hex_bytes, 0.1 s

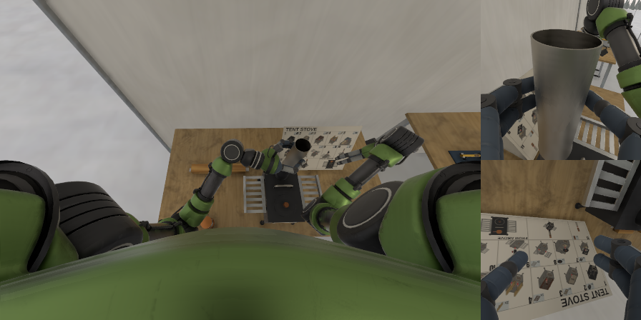R 480 665 302, -38 92 10, -89 -34 -31, 76, tips 0 -47 145, 12 46 147, -12 46 147. L 203 521 257, 91 23 35, 36 1 -93, 48, tips 0 33 144, 12 -32 146, -12 -33 147. Base. Head 0 66. Camera 969, 0 91 41, 100 0 0

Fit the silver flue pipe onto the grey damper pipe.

80080080080080080064A8008008008008008008008008008097FE7C780080080097A80080F8028007EE8018007EE801800800800800800
